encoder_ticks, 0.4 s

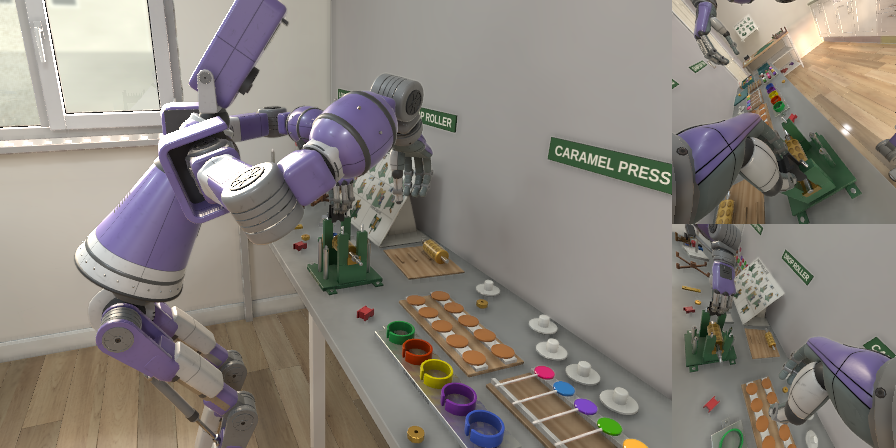R joints 136 89 -78 109 111 -81 -15, 418 -351 321, 0 0 -100, 76 65 0, 38, tips 15 20 124, 21 73 125, 4 73 126, -13 74 122. L joints 118 42 -87 119 100 -56 -15, 402 3 180, 0 0 -100, -1 100 0, 20, tips 15 -29 124, 21 -64 126, 4 -64 126, -12 -58 122. Torso joints 401. Base. Camera -25 -1156 592, 33 88 -35, 94 -34 1
3594,3059,1157,3292,3312,1123,1873,38,15,20,124,21,73,125,4,73,126,-13,74,122,3395,2527,1053,3401,3186,1407,1877,20,15,-29,124,21,-64,126,4,-64,126,-12,-58,122,401,0,0,2048

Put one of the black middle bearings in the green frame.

3590,3060,1154,3294,3311,1127,1872,38,15,20,124,21,73,125,4,73,125,-13,73,122,3357,2528,1018,3400,3139,1445,1869,5,16,-46,119,21,-52,122,4,-57,123,-12,-58,122,404,0,0,2048
